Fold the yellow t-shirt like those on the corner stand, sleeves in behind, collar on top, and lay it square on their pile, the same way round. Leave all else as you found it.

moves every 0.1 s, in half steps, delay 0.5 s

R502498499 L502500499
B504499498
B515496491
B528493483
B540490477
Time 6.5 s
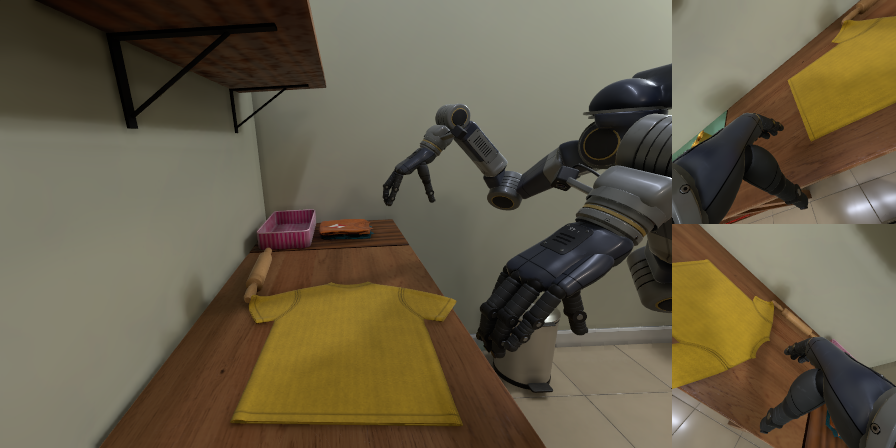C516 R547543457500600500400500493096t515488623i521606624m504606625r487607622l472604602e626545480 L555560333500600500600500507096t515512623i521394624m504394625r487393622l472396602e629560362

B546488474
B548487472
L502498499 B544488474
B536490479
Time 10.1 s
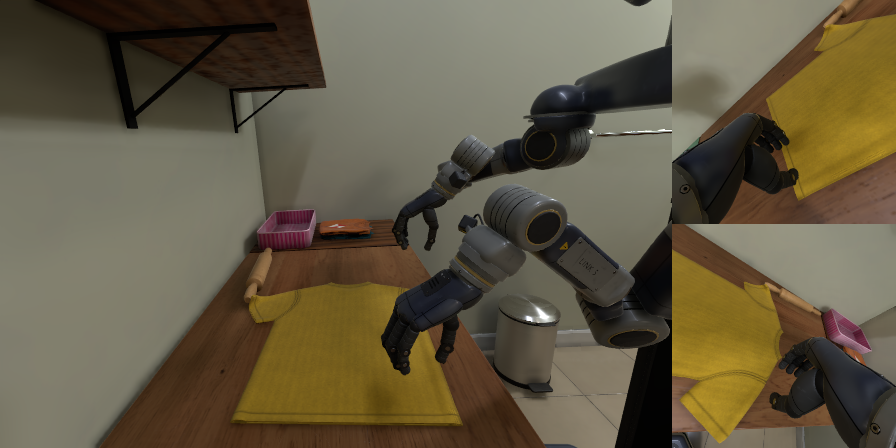C516 R545566427500600500407500536039t515520624i521574625m504574625r488575622l473577609e590533492 L526579347500600500600500494039t515480624i521426625m504426625r488425622l473423609e609574361

R506546468500508500500e466524456 L509518490
R507542473500506500500 L508516492
R505536479500504500500 L508512494
R503522488 L505506495
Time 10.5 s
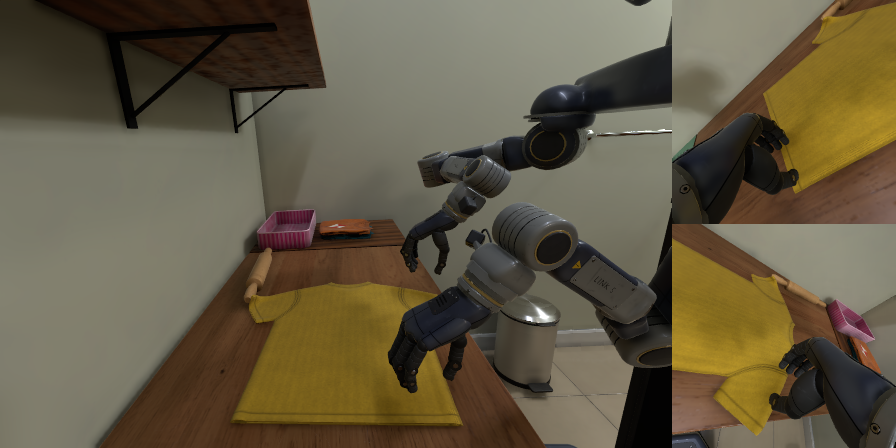C516 R547576416500600500410500543040t515519624i521574625m504574625r488575622l473577609e573527483 L528584345500600500600500493040t515481624i521426625m504426625r488425622l473423609e614578355

R503506497
hold
R502498499
hold
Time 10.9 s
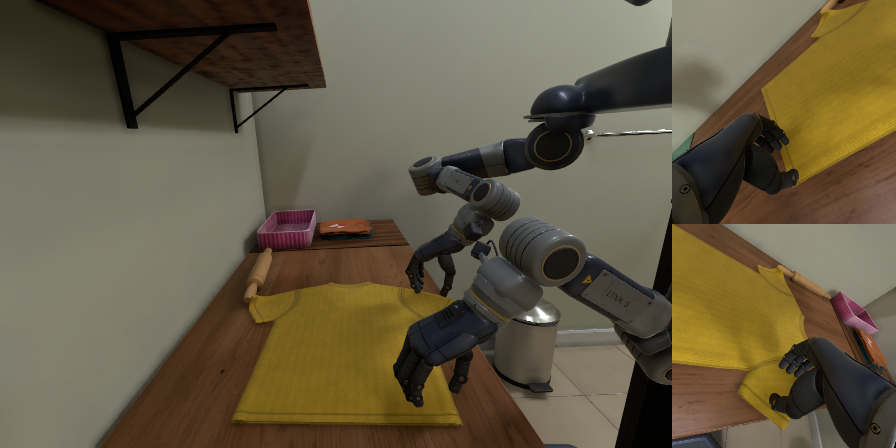C516 R548586409500600500412500548040t515519624i521574625m504574625r488575622l473577609e565530474 L530588343500600500600500493040t515481624i521426625m504426625r488425622l473423609e617580349

hold
hold
R502498499 L502498499
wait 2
L502500499
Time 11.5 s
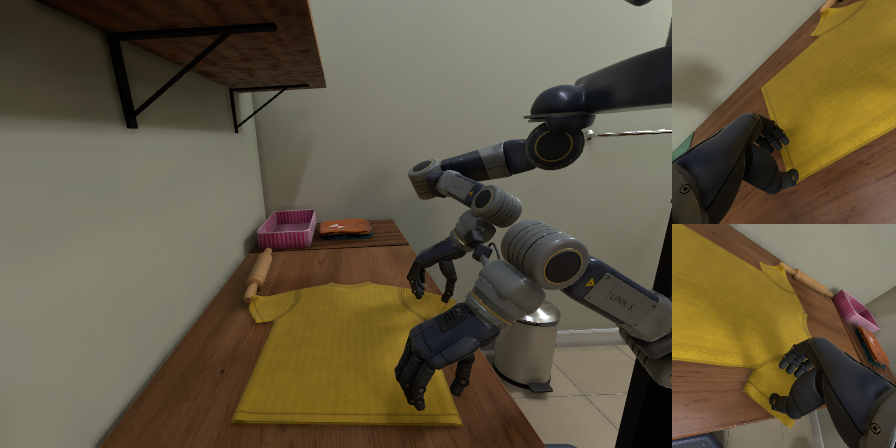C516 R549588409500600500412500548040t515519624i521574625m504574625r488575622l473577609e564532472 L530588343500600500600500493040t515481624i521426625m504426625r488425622l473423609e618581348

hold
R500500498 L502502499
R500504498 L502506499
R502510499 L502510499
R502514499 L502512499
R502514500 L502514499
R502514500 L500516500
R502516499 L502516500
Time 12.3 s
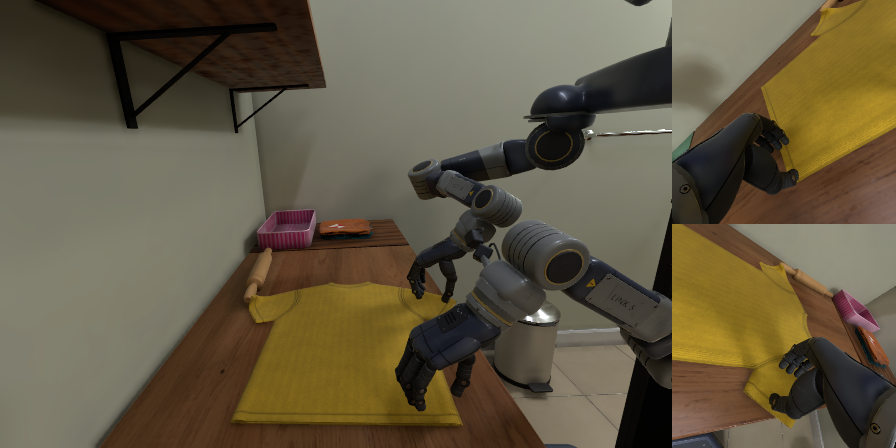C516 R548588408500600500412500548040t515519624i521574625m504574625r488575622l473577609e564532472 L530589342500600500600500493040t515481624i521426625m504426625r488425622l473423609e618581347

R502516499 L502516499
R500514498 L502514499
R500510498e498498500 L502512499e509494513
R502506499e498496500 L502508500e508494518
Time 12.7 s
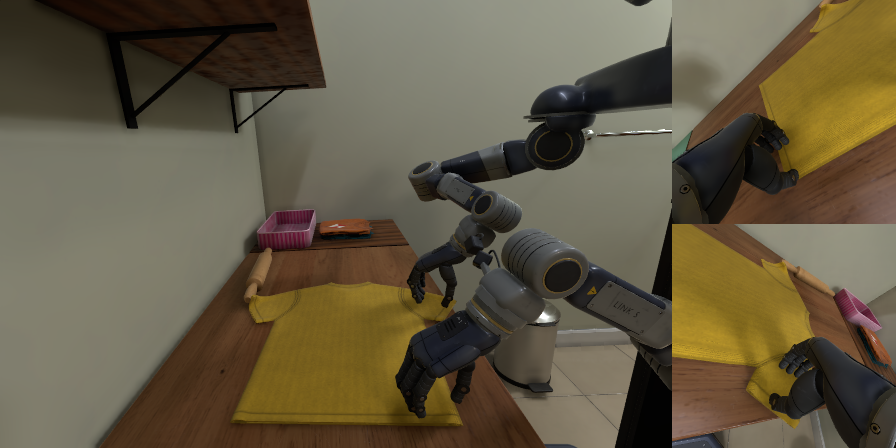C516 R549591408500600500412500548040t515519624i521574625m504574625r488575622l473577609e564533472 L530592342500600500600500493040t515481624i521426625m504426625r488425622l473423609e620581345

R502504500
Lm500499501
hold
Rm500501501
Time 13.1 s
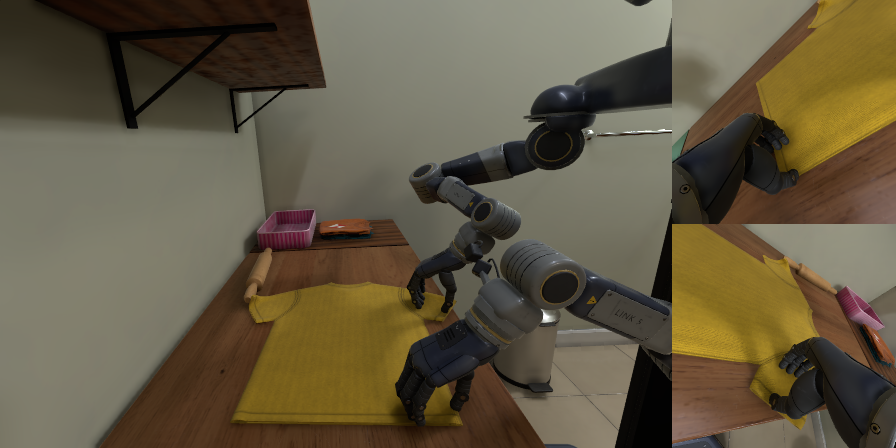C516 R549595408500600500412500548040t515519624i521574625m504574625r488575622l473577609e565535472 L530595342500600500600500493040t515481624i521426625m504426625r488425622l473423609e623582343

Rt500505500i500496500m500496500r500495500l500495500 Lt500495500i500504500m500504500r500505500l500505500
hold
Ri500496500m500495500r500495500l500495500 Li500504500m500505500r500505500l500505500
Rt500504500i500496500m500496500r500495500l500495500 L502504499t500496500i500504500m500504500r500505500l500505500
Ri500496500m500496500r500495500l500495500 Lt500496500i500504500m500504500r500505500l500505500
Rt500504500i500496500m500496500r500495500l500495500 Lt500496500i500504500m500504500r500505500l500505500
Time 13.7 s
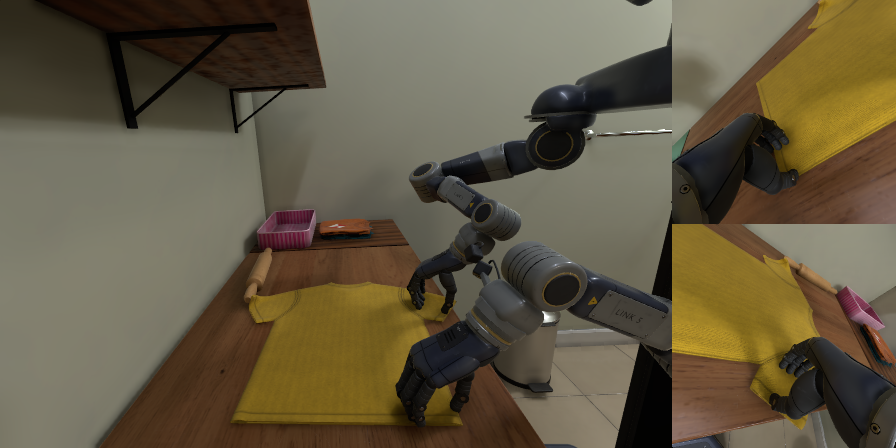C516 R549595408500600500412500548040t515519624i521574625m504574625r488575622l473577609e565534472 L530595342499600500600501493040t515481624i521426625m504426625r488425622l473423609e623581345

Rt500504500i500496500m500496500r500495500l500495500 Lt500496500i500504500m500504500r500505500l500505500
Rt501505500i500496500m500496500r500495500l500495500 Lt500495500i500504500m500504500r500505500l500505500
Ri500496500m500496500r500494500l500495500 Lt500495500i500504500m500504500r500505500l500505500
Rt500505500i500496500m500496500r500494500l500495500 Lt500495500i500504500m500504500r500505500l500505500
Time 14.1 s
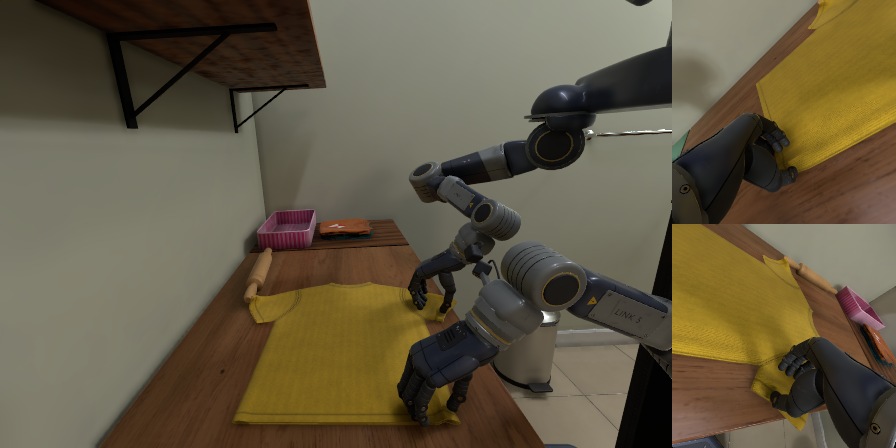C516 R548595408500600500412500548032t515523624i521570625m504569625r488568622l473571609e565534472 L530595343499600500600501493031t515476624i521429625m504431625r488431622l472429609e623581345

Rt500505500i500495500m500496500r500494500l500495500 Lt500495500i500504500m500504500r500505500l500505500
Rt500505500i500495500m500496500r500494500l500495500 Lt500495500i500504500m500504500r500506500l500505500
Rt500506500i500495500m500496500r500494500l500495500 Lt500495500i500504500m500504500r500506500l500505500
Rt501506500i500495500m500496500r500494500l500495500 Lt500495500i500504500m500504500r500506500l500505500
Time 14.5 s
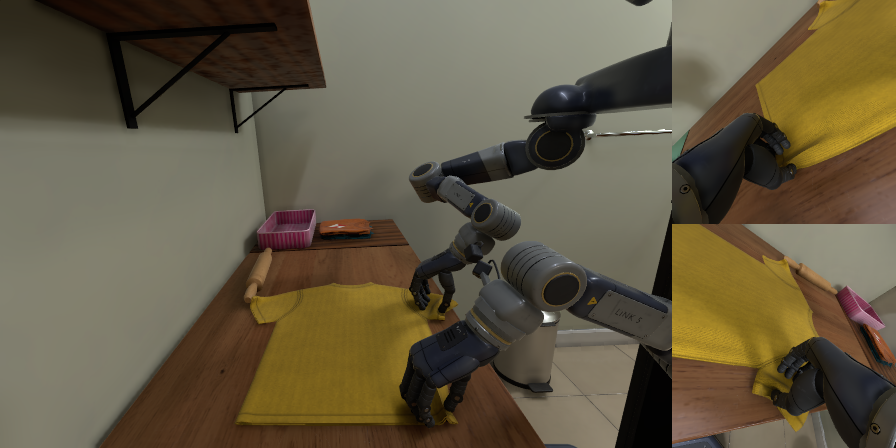C516 R549595408500600500412500548024t515525624i521565625m504564625r488562622l472564609e565534472 L530595342499600500600501493021t515471624i521434625m504436625r488438622l472436609e623581345

Rt501506500i500495500m500495500r500494499l500495500 Lt500494499i500505500m500504500r500506500l500505500
Rt501507500i500494500m500495500l500495500 Lt500493499i500505500m500505500r500505500l501506500
Rt500507500i500494500m500495500 Lt500493500i500505500m500505500
Rt500508499i500494499m500495500 Lt500494500i500506500m500505500
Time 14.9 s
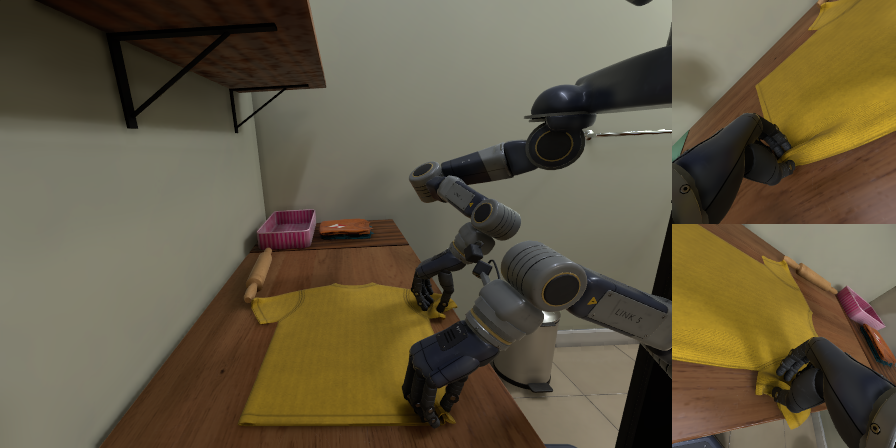C516 R549595408500600500412500548015t514530625i521560625m504559625r488554622l472558609e565534472 L530595342500600500600500493011t515466625i521438625m504441625r488444622l472442609e623581345

Rt500506499i500493498m500495500l501499500 Lt500495499i500506499m500501499
Ri500497499m500499500 Lt500497498i500508498
Rt502520493i499489496m500496497 Lt501489496m500504498
Rt504535484i498482492m501492495 Lt502473489i499514494m500508497
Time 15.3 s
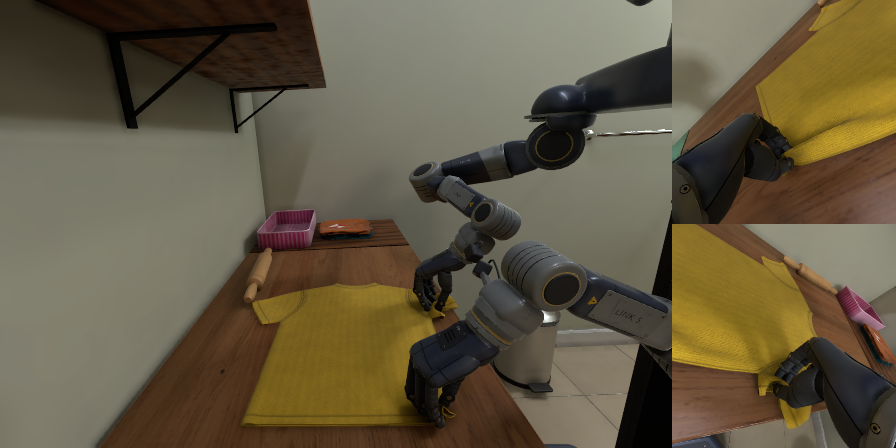C516 R549595408500600500412500548006t515534625i521555626m504555625r487548622l472552609e565534472 L530595342500600500600500493004t515462625i521442626m504444625r487451622l472448609e623581345

Rt506544476i497476488m501489494 Lt505460480i498520490m501511495
Rt506542476 Lt506456475i498523488m501511494
hold
Rt507541476
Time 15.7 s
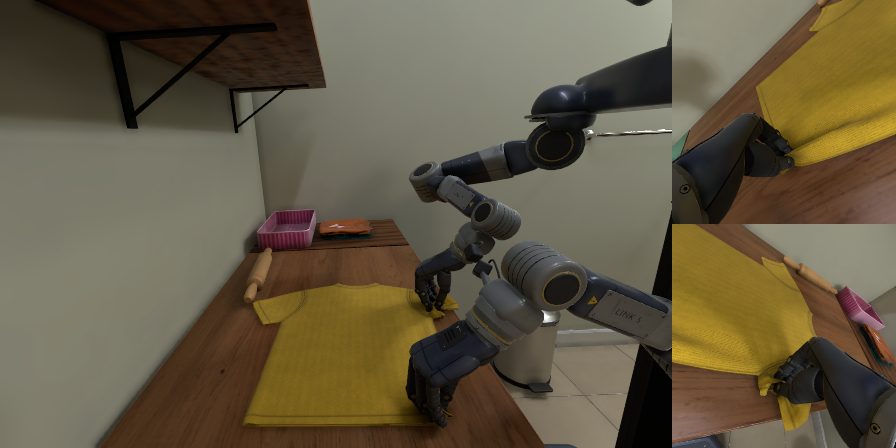C516 R549595408500600500412500548000t515537626i521551626m504550626r487547621l473549609e565534472 L530595342499600500600501493000t515462626i521446626m504446625r488453622l473451609e623581345

hold
Lt506459476
hold
hold
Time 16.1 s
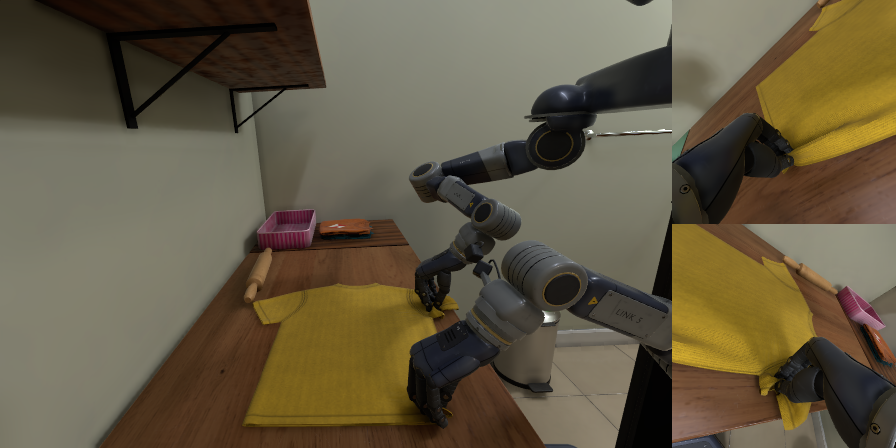C516 R549595408500600500412500548000t514540625i521551626m503550625r487547621l473549609e565534472 L530595342500600500600500493000t515459625i521446626m503448625r488453622l473452609e623581345

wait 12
R500496500499498498500 L500502498501500496500
R500488500499494496500 L499500498500500494500
R498482501497492495500 L498496500498500493500
R496476501496490493500 L500494500498500491500
R494474500498490493500 L500492500500500492500
R490474499498488493500 L497488497500500492500
R485472500496488493500e509466521 L494488499500500492500
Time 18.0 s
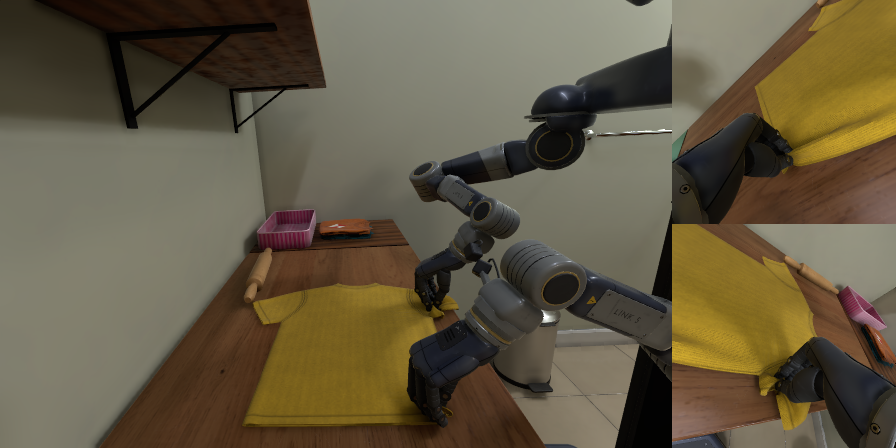C516 R548594408501600499412501547000t514541625i521551626m503551625r487547621l473549609e565534472 L530595343501600500600499493000t515458625i520446626m503448625r488453622l473452609e622581345

R483472502496488491500e511468521 L494488500498500491500
R479472501496486491500e513474520 L494490500499500489500
R473474501497486489500i497475488 L490488499501500490500
R468476502497486489500 L488490499501500490500
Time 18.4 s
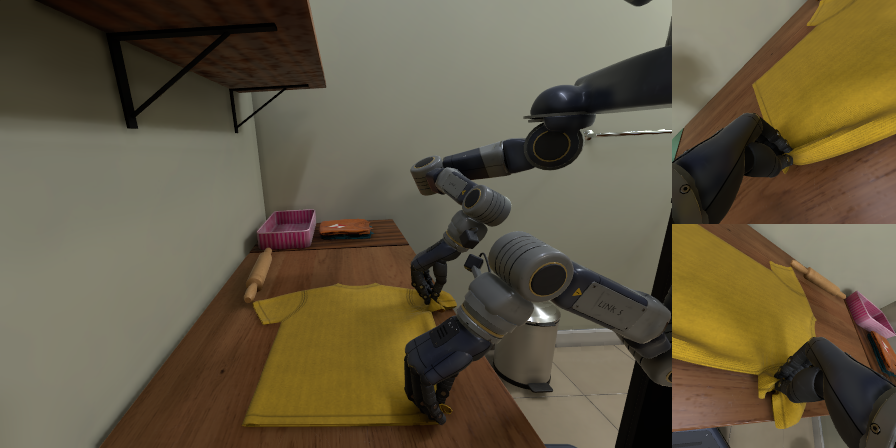C516 R547590409507600498409507540000t514541625i521551626m503550625r487547621l473549609e567530476 L530594343507600499599493493000t514458625i520446626m503448625r488453622l473452609e617580349

R467478502497486489500 L488490499499500489500
R463480501497484489500 L487492501499500487500
R461484500497484489500 L485492500499500487500
R458486502497484489500 L484494500499500487500
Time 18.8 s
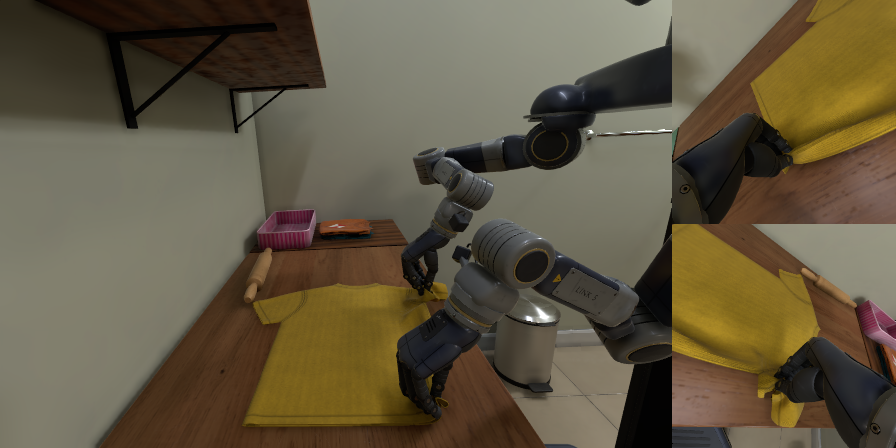C516 R543583409514599496406515530000t514541625i521551626m503551625r488547621l473549609e569524480 L528591343515599499599485493000t514458625i520446626m503448625r488453622l473452609e610577356

R456490501499484489500e491484496 L484494500499500489500
R456494501499484489500 L484496500499500489500
R456498501499484489500m502488494 L484498498499500487500
R458504502499484487500t507541477 L484500500499500487500
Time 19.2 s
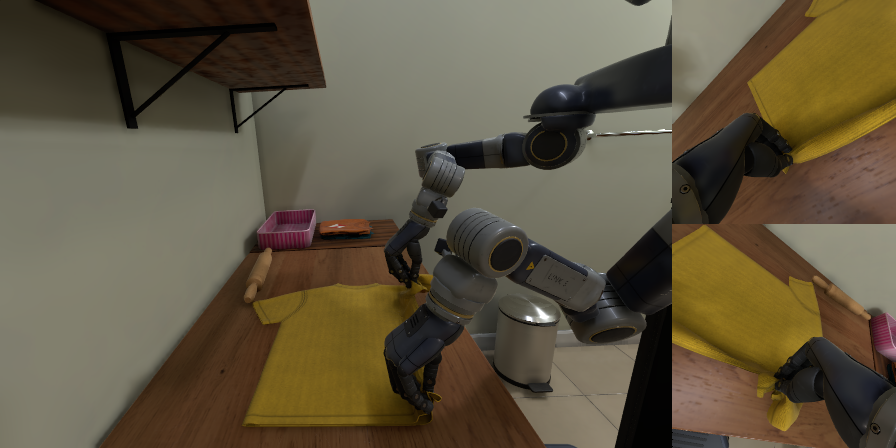C516 R535579409524597495405524519000t514541625i522551626m503550625r488547621l473549609e570520482 L525589343524597498597476493000t514458625i520446626m503448625r488453622l473452609e601572362

R461508500501484488500 L485502500501500490500
R463512501501486490500 L488502499501500490500
R465514499501486490500 L488502499499500487500
R469516500501486490500 L488504499499500489500
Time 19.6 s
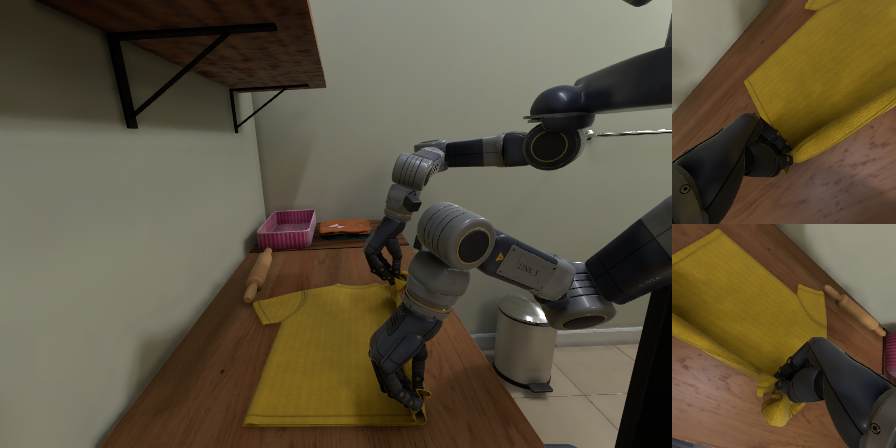C516 R526577410533594497406533507000t514541625i522551626m503551625r488547621l473549609e569517481 L522588343533594498594467494000t514458625i520446626m503448625r488453622l473452609e592568365

R473518499501486490500 L490506499499500489500
R477520500501486490500 L492506500499500489500
R482520499502486490500e482504475 L494504500500500492500
R488520499502488492500e483500477 L496504499500500492500
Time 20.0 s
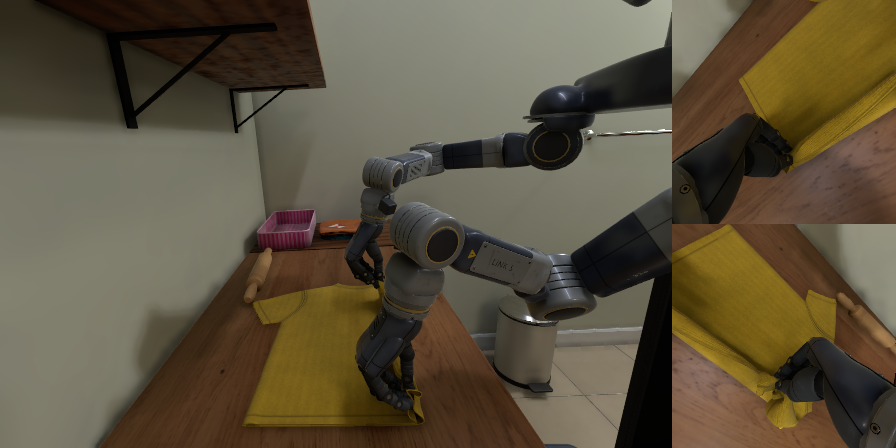C516 R518579411540591501409540498000t514541625i522551626m503551626r488547621l473549609e565518477 L519588343540592497591460494000t514458625i520446626m503448625r488453622l473452609e585564366

R490518499502488492500 L496506499500500492500
R492518498502490492500 L498506500500500492500
R494518499501490494500 L498506500500500492500
R498516500501490494500 L500504498500500494500
